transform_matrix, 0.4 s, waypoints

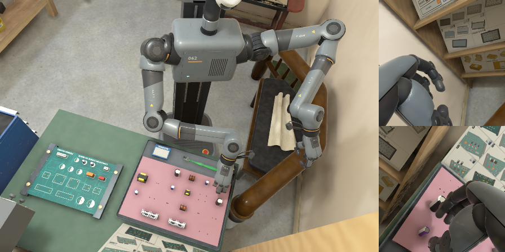R 562 47 71, 0 0 -100, 92 -39 0, 32, tips 17 22 123, 26 71 125, 6 71 125, -13 40 67. L 511 378 183, 1 0 -100, -97 -26 -1, 11, tips 17 -28 107, 26 -65 109, 6 -44 75, -13 -40 66. Base. Camera 863 -225 1164, -48 13 -87, 11 99 8
right matrix: 0.388 0.922 0.001 0.562 0.922 -0.388 0.000 0.047 0.000 0.001 -1.000 0.071; gripper: 0.032; thumb: 0.017 0.022 0.123; index: 0.026 0.071 0.125; middle: 0.006 0.071 0.125; ring: -0.013 0.040 0.067
left matrix: 0.257 -0.966 0.011 0.511 -0.966 -0.257 -0.001 0.378 0.004 -0.011 -1.000 0.183; gripper: 0.011; thumb: 0.017 -0.028 0.107; index: 0.026 -0.065 0.109; middle: 0.006 -0.044 0.075; ring: -0.013 -0.040 0.066
base: 0.000 0.000 0.000

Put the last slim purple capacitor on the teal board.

right matrix: 0.387 0.922 0.000 0.566 0.922 -0.387 0.001 0.057 0.001 0.000 -1.000 0.040; gripper: 0.023; thumb: 0.017 0.027 0.123; index: 0.026 0.065 0.125; middle: 0.006 0.065 0.125; ring: -0.013 0.040 0.066
left matrix: 0.257 -0.966 0.011 0.511 -0.966 -0.257 -0.001 0.379 0.004 -0.010 -1.000 0.183; thumb: 0.017 -0.028 0.108; index: 0.026 -0.066 0.109
